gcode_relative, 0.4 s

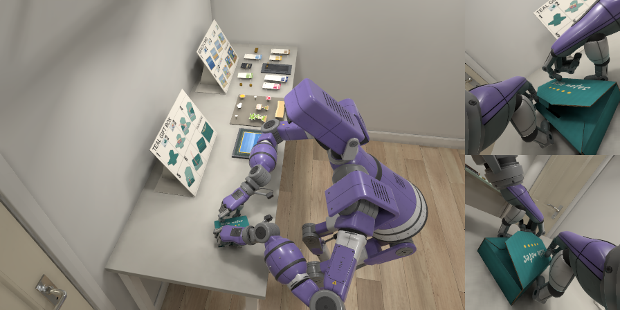R 514 86 24, 33 28 -90, 68 59 43, 28, tips 15 17 107, 16 76 107, 7 44 75, -10 40 66. L 512 179 18, 28 -6 -96, -93 22 -28, 27, tips 16 -17 107, 16 -76 108, 7 -43 74, -10 -40 66. Base. Camera 398 848 1163, 8 -70 -71, -100 -7 -4

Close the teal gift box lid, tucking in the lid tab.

T1 G91 G1 X-0.1 Y-0.6 Z0.0 A-0.4 B0.2 C-0.4 S26.7
T1 M100 (thumb) 1.1 0.4 -0.8
T2 G91 G1 X0.0 Y0.0 Z0.0 A0.0 B0.0 C0.0 S25.6
T2 M100 (index) -0.1 -1.2 0.0
